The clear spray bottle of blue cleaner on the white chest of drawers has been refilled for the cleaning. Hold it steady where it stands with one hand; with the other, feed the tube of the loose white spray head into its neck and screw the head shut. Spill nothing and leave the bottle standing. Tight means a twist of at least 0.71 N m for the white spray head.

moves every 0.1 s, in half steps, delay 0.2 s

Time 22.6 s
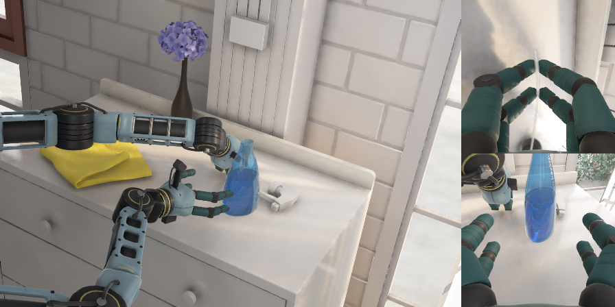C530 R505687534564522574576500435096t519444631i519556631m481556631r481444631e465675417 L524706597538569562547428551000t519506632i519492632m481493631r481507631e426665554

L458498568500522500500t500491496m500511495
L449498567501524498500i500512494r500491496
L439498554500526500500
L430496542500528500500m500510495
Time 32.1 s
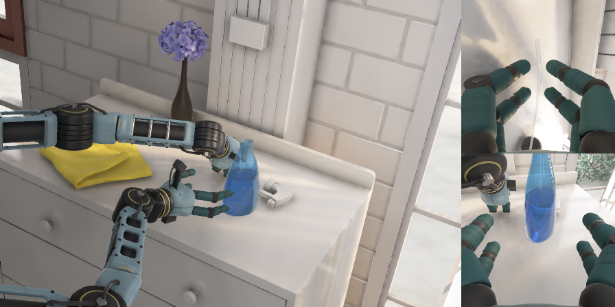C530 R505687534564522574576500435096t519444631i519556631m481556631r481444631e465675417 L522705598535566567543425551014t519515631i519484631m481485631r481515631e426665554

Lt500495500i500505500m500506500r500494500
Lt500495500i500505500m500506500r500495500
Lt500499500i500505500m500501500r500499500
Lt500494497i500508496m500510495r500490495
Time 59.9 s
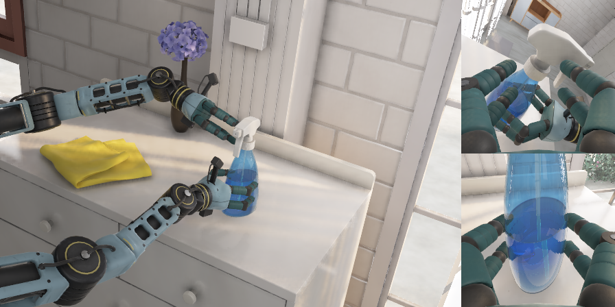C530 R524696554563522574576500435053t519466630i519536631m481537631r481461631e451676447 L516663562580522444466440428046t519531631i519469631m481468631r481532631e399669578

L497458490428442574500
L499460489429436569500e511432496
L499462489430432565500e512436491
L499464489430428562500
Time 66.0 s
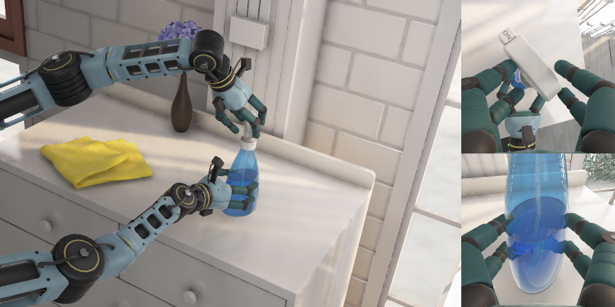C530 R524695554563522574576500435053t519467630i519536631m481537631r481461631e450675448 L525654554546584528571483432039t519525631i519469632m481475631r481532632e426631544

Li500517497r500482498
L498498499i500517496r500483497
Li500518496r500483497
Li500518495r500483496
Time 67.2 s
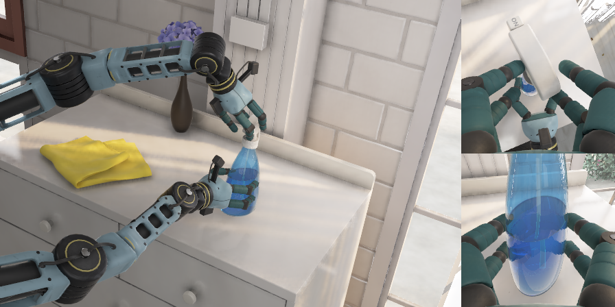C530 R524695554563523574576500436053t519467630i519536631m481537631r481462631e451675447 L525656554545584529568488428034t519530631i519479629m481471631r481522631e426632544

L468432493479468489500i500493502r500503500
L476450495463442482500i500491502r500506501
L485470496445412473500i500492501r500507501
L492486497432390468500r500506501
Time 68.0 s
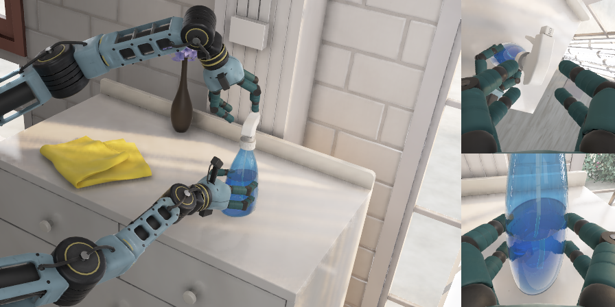C530 R524695554563522574576500435053t519467630i519536631m481537631r481462631e451676447 L520643553547585523585450513043t519530631i519471631m481470631r481529631e424627544

L498500499423376472500
L497500498425376473500
L497500498424376474500
L497500498425376476500
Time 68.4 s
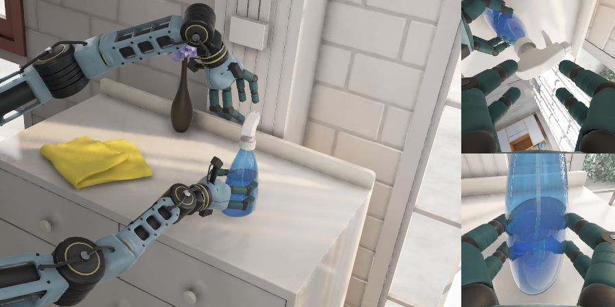C530 R524695554563522574576500435053t519467630i519536631m481537631r481462631e451676447 L520643554547586519540460582043t519530631i519470631m481470631r481530631e424628545

L497500498424376477500
L497500498425374480500
L498502499428380482500
L507520500447410487500
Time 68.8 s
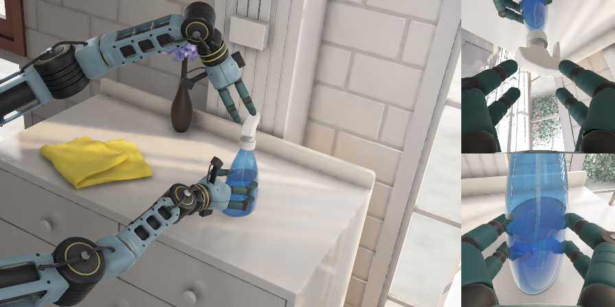C530 R524695554563522574576500435053t519467630i519536631m481537631r481462631e451676447 L520643554547587516469500595043t519530631i519470631m481470631r481530631e424628545

L516540502469446491500
L522558504
L524560505
L516544502
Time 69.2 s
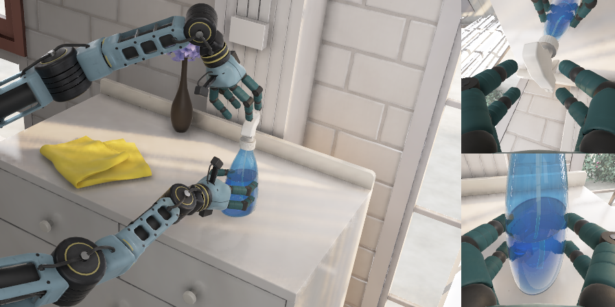C530 R524695554563522574576500435053t519467630i519536631m481537631r481462631e451676447 L521646554547587513425531559043t519530631i519470631m481470631r481530631e425629543

hold
hold
hold
L497500498
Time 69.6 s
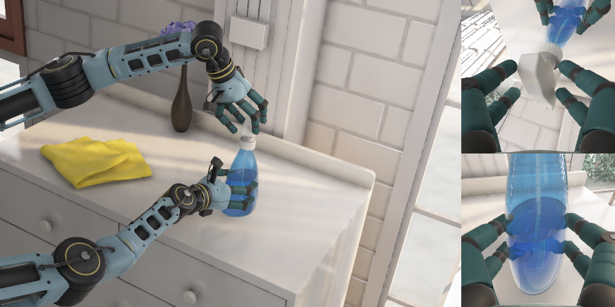C530 R524695554563522574576500435053t519467630i519536631m481537631r481462631e451676447 L525654555547587513424533555044t519530631i519470631m481470631r481530631e427633544

hold
hold
hold
hold
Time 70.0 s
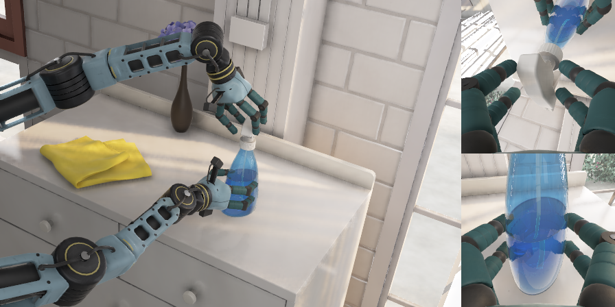C530 R524695554563522574576500435053t519467630i519536631m481537631r481462631e451676447 L525654555547587513424533556044t519530631i519470631m481470631r481530631e427633544

hold
hold
L497502498
hold
hold
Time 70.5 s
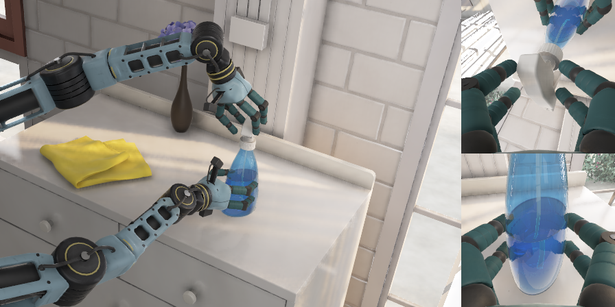C530 R524695554563522574576500435053t519467630i519536631m481537631r481462631e451676447 L525654555547587513424533556043t519530631i519470631m481470631r481530631e427633544

hold
Lt500495500i500505500m500505500r500495500
hold
Lm500505500r500495500
Lt500495500i500499500m500505500r500495500
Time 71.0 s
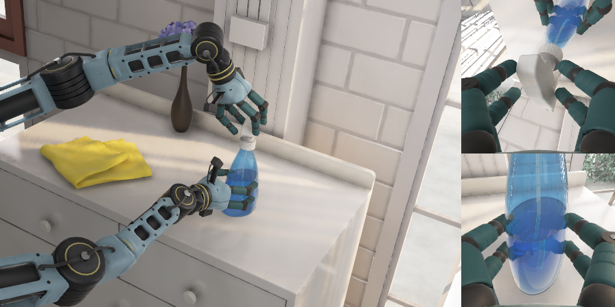C530 R524695554563522574576500435053t519467630i519536631m481537631r481462631e451676447 L525655555547587513424533556040t519528631i519471631m481472631r481528631e427633544

Lt500497499i500505499m500505499r500495499
Lt500490497i500519495m500517495r500482495
Lt500482493i500533488m500529487r500469487
L495498496t500479490i500538482m500533482r500464481
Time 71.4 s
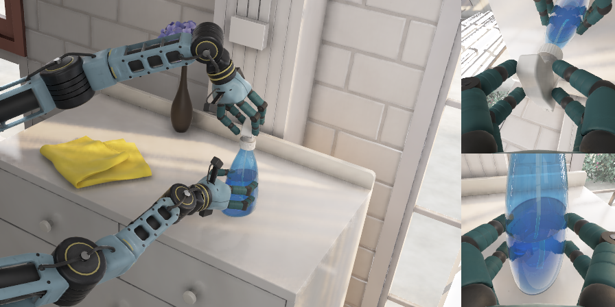C530 R524695554563522574576500435053t519467630i519536631m481537631r481462631e451676447 L525655555547587513424533556035t519523631i519471631m481477631r481525631e427633544

L494498498502504501500t500486494i500528487m500525487r500470485
L496498499510522503500t500493498i500518493m500516493r500479492
L498498499524544505500t500500501i500508498m500506498r500490497
L498498499541574509500t500500501i500507498
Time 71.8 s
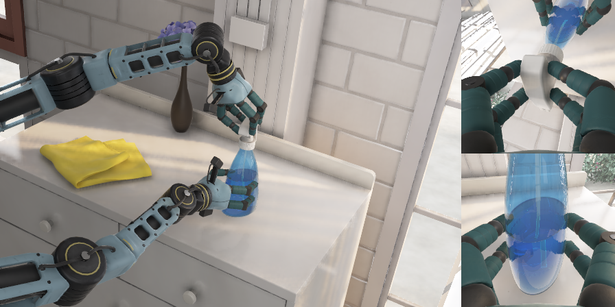C530 R524695554563522574576499435053t519467630i519535631m481537631r481462631e450676447 L525655555547588513424532557021t519517628i519479630m481483629r481521630e427633544

L497498498554598511500m500505498r500490497
L497500498562614515500t500499500i500506498m500505498r500491497
L497500498563620516500i500505499m500504499r500492498
L497500498566622515500t500500499i500503500m500502500r500493498
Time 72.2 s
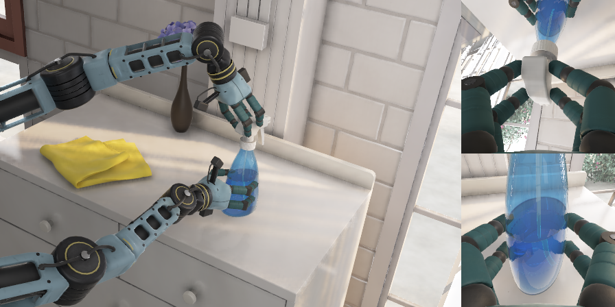C530 R524695554563522574576499435053t519467630i519536631m481537631r481462631e450676447 L525655555547587512448516584022t519518629i519479630m481483630r481521631e427633543

L495500496566622515500t500501500i500502500m500501500r500494498
L495500496569620515500m500499500
L497500498571620516500i500503499m500500499r500492497
L498500496574618519500t500497499i500506498m500503499r500489496
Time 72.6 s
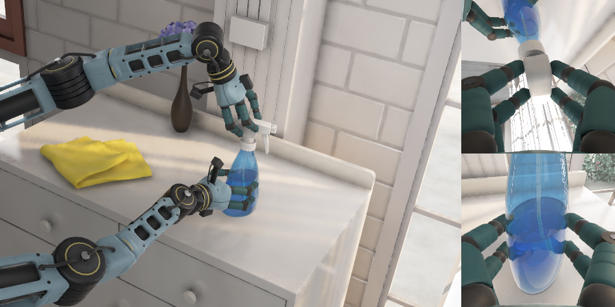C530 R524695554563522574576500435053t519467630i519536631m481537631r481462631e450676447 L525655555547587512514479597023t519519629i519479630m481484629r481522631e427633544

L496500495577618521500t500495498i500508497m500506498r500487495
L496502495579618522500t500493498i500512497m500508498r500485495
L496502495579616525500t500491496i500515495m500510497r500481493
L498504496573608526500t500489496i500517495m500510498r500478492
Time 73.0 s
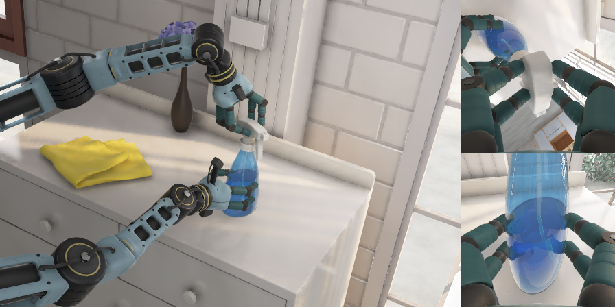C530 R524695554563521574576500435053t519467630i519536631m481537631r481462631e450676447 L525655555547587516576451542025t519520630i519478630m481484628r481523631e427633544

L498506496566596525500
L501508496554576521500i500512496r500477491
L501508496541558516500t499498499m500509497r500481493
L501508496527536511500t499502501i500506497m500503500r500484495
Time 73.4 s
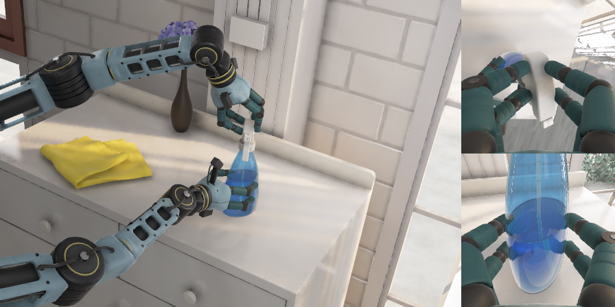C530 R524695554564521574576500435053t519467630i519536631m481537631r481462631e450676447 L524654555546586523588461472014t519514627i519483629m481486627r481524631e427632543

L500508497515520507500t499506502i500503499m500497502r500488497
Li500502499r500489497
Lm500496502r500488498
Li500504499m500499500r500487497
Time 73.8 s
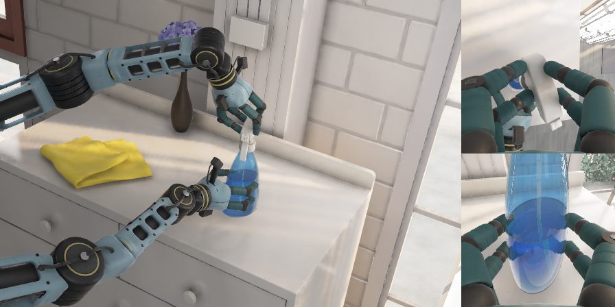C530 R524695554564521574575500434053t519467630i519536631m481537631r481462631e450676447 L525654555545585526582471451017t519514627i519480630m481487628r481527631e427632543

Lt500503502i500507498m500503499r500483496
Li500506498m500502499r500485496
Lt500508503i500501500m500496501r500491498
Lt500512503i500495501m500489502r500498499
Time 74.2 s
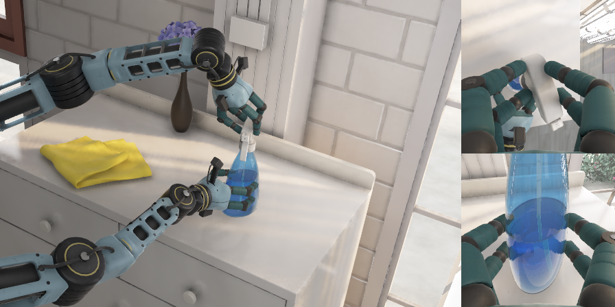C530 R524695554564521574575500434053t519467630i519536631m481537631r481462631e450676447 L525654555546585526582472450017t519514627i519480630m481485628r481527631e427632543

Lt499514504i500493502m500487503r500501500
Lt499514503i500492501r500499500
Li500494501
L494498495t500502500i500498500
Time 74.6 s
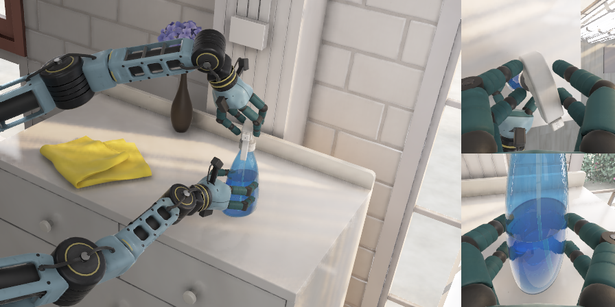C530 R524695554564521574576500435053t519467630i519536631m481537631r481462631e450676447 L525655555545585526582472449034t519525631i519475631m481476630r481528631e427633543

Lt500499500
L495500496495492496500i500501500
L495502496486476492500
L495504496484470491500r500499500
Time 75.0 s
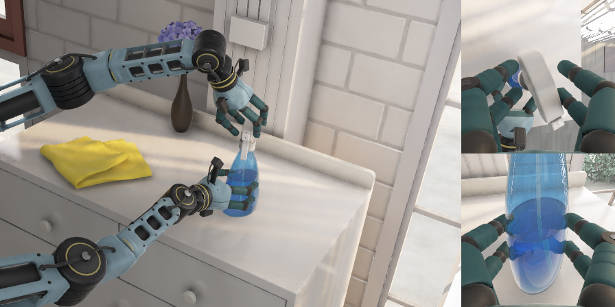C530 R524695554563521574576500435053t519467630i519536631m481537631r481462631e450676447 L525655555545585526582472449040t518528631i519471631m481473631r481528631e427633543

L495502496488478493500
hold
hold
hold
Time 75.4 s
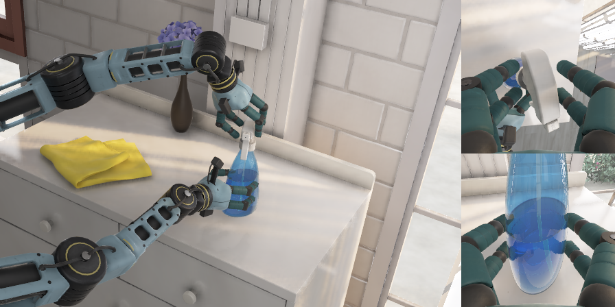C530 R524695554563521574576500435053t519467630i519536631m481537631r481462631e450676447 L525656555545585526586466462039t518528631i519472631m481473631r481528631e427633544

hold
hold
Lt500495500i500505500m500505500r500495500
hold
Lt500495500i500505500m500505500r500495500
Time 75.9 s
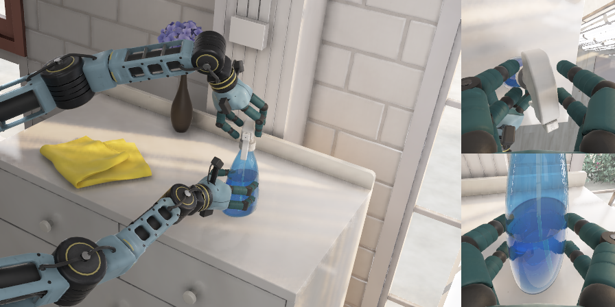C530 R524695554563521574576500435053t519467630i519536631m481537631r481462631e450676447 L525656555545585525586465464039t518528631i519472631m481473631r481527631e427633544

Lt500495500i500505500m500505500r500495500
Lt500495500i500505500m500505500r500499500
Lt500495500i500501500m500505500r500501500
Lt500499500m500502500
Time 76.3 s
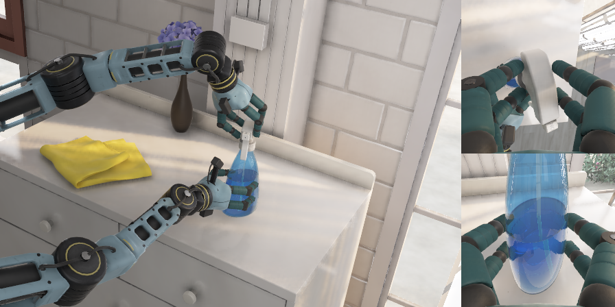C530 R524695554563521574576500435053t519467630i519536631m481537631r481462631e450676447 L525656555545585525586465464029t518522631i519477631m481478631r481523631e427633544

Lt500490496i500516494m500515494r500483494
Lt500480491i500531486m500529486r500468486
Lt500473486i500540477m500539477r500460478
L497498498501506498500e499496502
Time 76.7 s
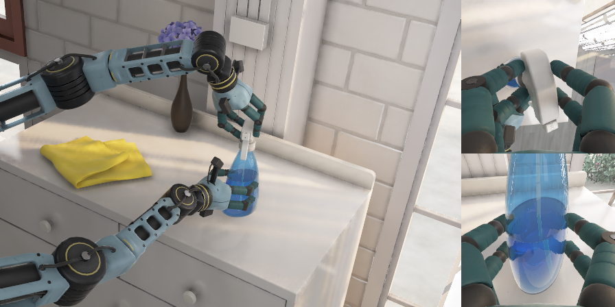C530 R524695554563521574576500435053t519467630i519536631m481537631r481462631e450676447 L525656555545585526586465464024t518519631i519478631m481481631r481522631e427633544

L497498498501520498500m500537477
L497496500501532498500
L497496500500540497500i500538478
L497498500500544497500
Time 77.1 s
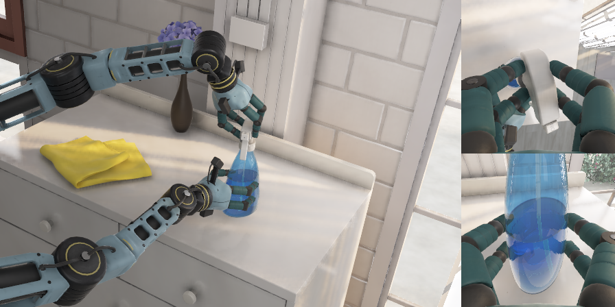C530 R525696554564521574576499435053t519467630i519536631m481537631r481462631e450676447 L525656555546586524585466459021t518517630i519480630m481483630r481521631e427632544

L496498499500546497500
L496498499500546497500
L496498499500548497500m500535479r500461477
L496498499500540497500
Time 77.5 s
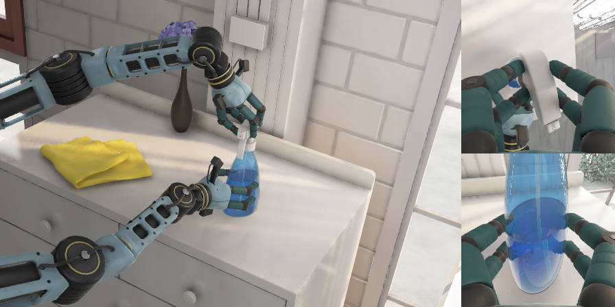C530 R525695554565521573575499433053t519467630i519536631m481537631r481462631e450676448 L525656556550586513574466442021t519517630i519479630m481484630r481521631e425633548

L497498498500530497500
hold
hold
hold
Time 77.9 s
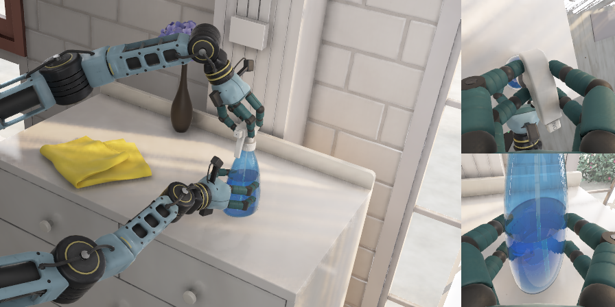C530 R525695554566521572574499432053t519466630i519535631m481537631r481462631e449676448 L525656556551586504563466431021t519517630i519479630m481484630r481522631e424634550

hold
hold
hold
L495496494
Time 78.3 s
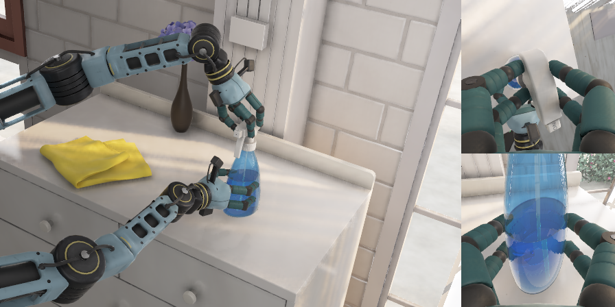C530 R525695554566522572574499432053t519466630i519535631m481537631r481462631e449676448 L525656556551586504563466430021t519517630i519479630m481484630r481522631e424634550

hold
hold
hold
L496496495500496497500t500482492i500531486m500527486r500468485
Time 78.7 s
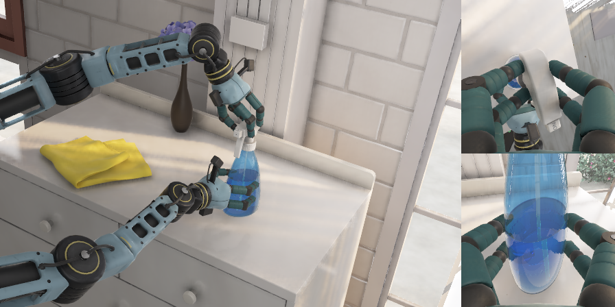C530 R525695554566521572574499432053t519466630i519535631m481537631r481462631e449676448 L525656556551586504563466430021t519517630i519479630m481484630r481522631e424634550

L496494495500482497500t500494498i500511497m500510497r500488497
L496494495500474497500t500501500i500499500m500499500r500501500
L495494494501472496500t500503500i500497500m500497500r500504500
L495494494501480496500t500504500i500495500m500496500r500506500
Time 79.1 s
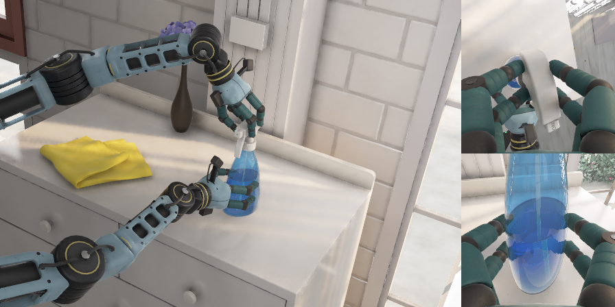C530 R525695554565521573574499433053t519467630i519535631m481537631r481462631e450676448 L525656556550586508568466435023t519518630i519479630m481482631r481522631e425634549

Lt500512500i500487500m500487500r500512500
Lt500514500i500491501m500486500r500508500
L497498498500500500500t500509501i500495501m500490500r500505500
Lt500503500m500496500
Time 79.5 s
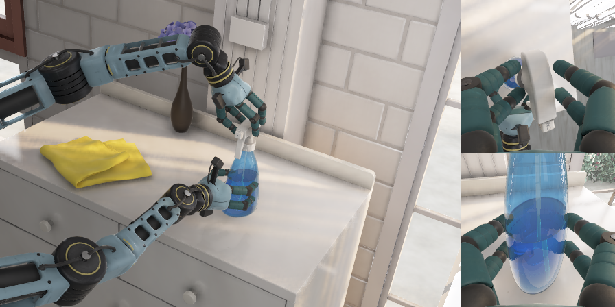C530 R524695554563522574576500435053t519467630i519535631m481537631r481462631e450676447 L525655555551585513574465443039t519527631i519471631m481474631r481530631e424633549

hold
Lm500501500
hold
hold
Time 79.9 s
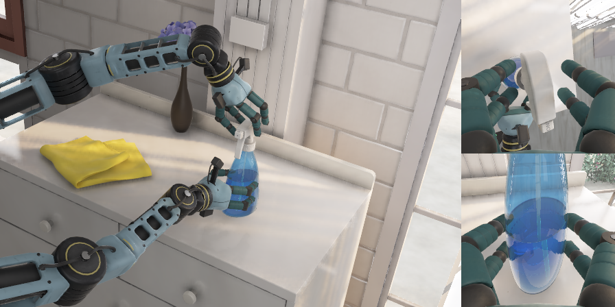C530 R524695554563522574576500435053t519467630i519535631m481537631r481462631e450676447 L525655555551585513574465443048t519532631i519468631m481467631r481532631e424633549

hold
L496500499
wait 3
Rt500522494i501465489m501464489r501535490
R494498495t500508499i500488499m500487499r500512499 L494494495
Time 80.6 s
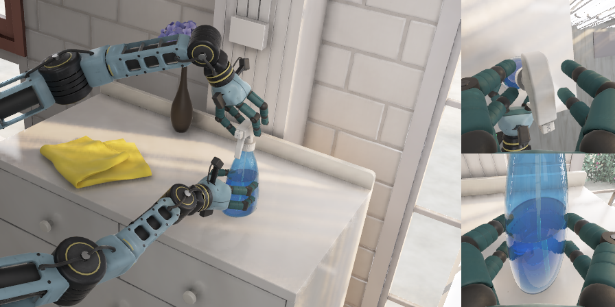C530 R524695554563522574576500435053t519467630i519535631m481537631r481462631e450676447 L525655556551585513574465443047t519532631i519468631m481468631r481532631e424633549

Rt500499500i500501500m500501500r500499500 L486476495
R493498492t500497500i500503500m500503500r500497500 L478454493
Rt500495500i500504500m500504500r500495500 L467438490
R493496492t500481500i500516499m500516499r500483499 L461434488
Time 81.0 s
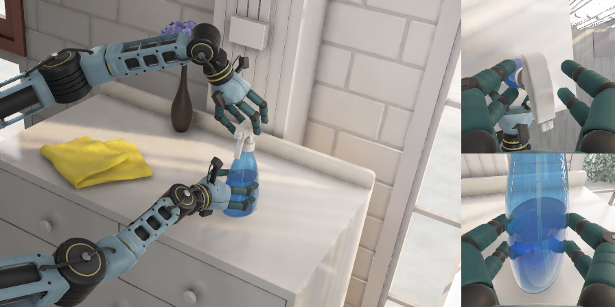C530 R524696554563522574576500435055t519466630i519537631m481539632r481461631e451676447 L525654556551585513574465443047t519532631i519468631m481468631r481532631e424632549

Rt500479500i500520499m500520499r500482499 L454438485
R493496490t500485501i500515500m500513500r500488500 L447444484
R476490472t500494500i500507500m500505500 L436454481
R457484447e542536416 L431462482
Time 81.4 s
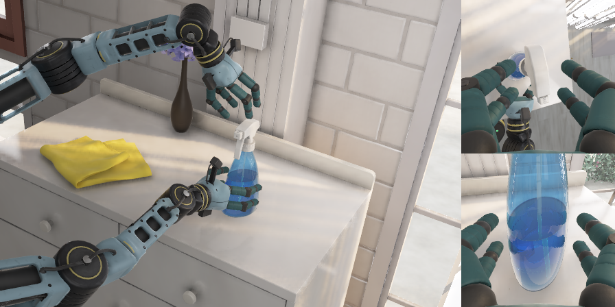C530 R524695553563522574576500435090t519447631i519553631m481555631r481446631e451677445 L519643554551585513574465443047t519532631i519468631m481468631r481532631e421628551

R442478428 L445474486
R435478420
R434478422
R438478427e516524417
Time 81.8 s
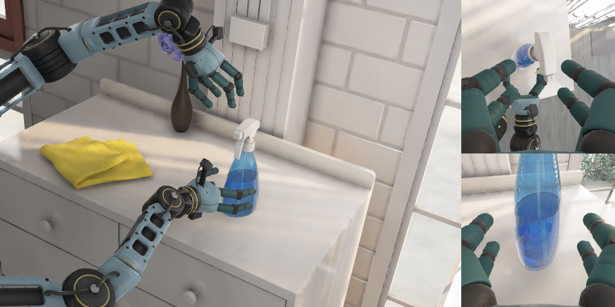C530 R518693547563522574576500435097t519444631i519557631m481557631r481443631e457682434 L510638552551585514574465443047t519532631i519468631m481468631r481532631e414625558

R456484449
L497500498
R490496490
hold
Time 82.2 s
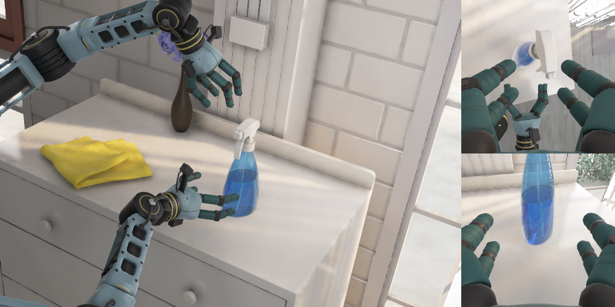C530 R508690535563522574576500435097t519444631i519557631m481557631r481443631e460687419 L509637551551585513574465443047t519532631i519468631m481468631r481532631e413625558

hold
hold
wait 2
R501498498 L500496497
hold
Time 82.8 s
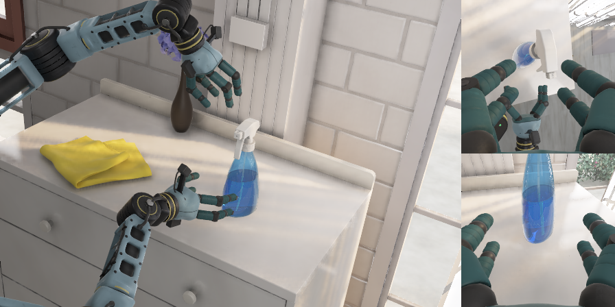C530 R507690534563522574576500435097t519444631i519557631m481557631r481443631e460687418 L508637551551585513574465443047t519532631i519468631m481468631r481532631e413625558

R500498500
L498498496
hold
hold
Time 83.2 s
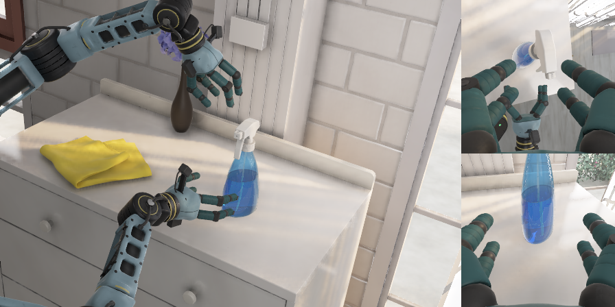C530 R508690535563522574576500435097t519444631i519557631m481557631r481443631e460687418 L509637551551585513574465443047t519532631i519468631m481468631r481532631e414625558

hold
hold
hold
hold
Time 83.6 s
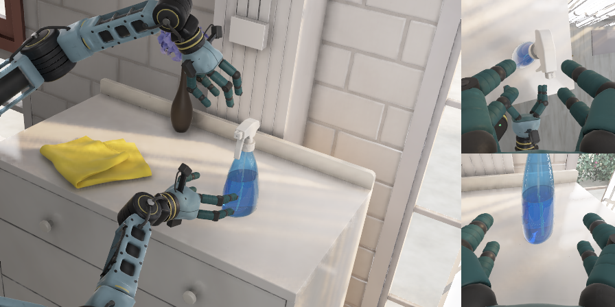C530 R508690535563522574576500435097t519444631i519557631m481557631r481443631e460687419 L509637551551585513574465443047t519532631i519468631m481468631r481532631e414625558

hold
hold
hold
hold
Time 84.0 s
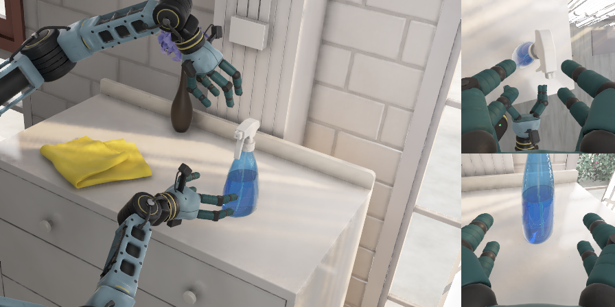C530 R508690535563522574576500435097t519444631i519557631m481557631r481443631e460687419 L509637551551585513574465443047t519532631i519468631m481468631r481532631e414625558

done
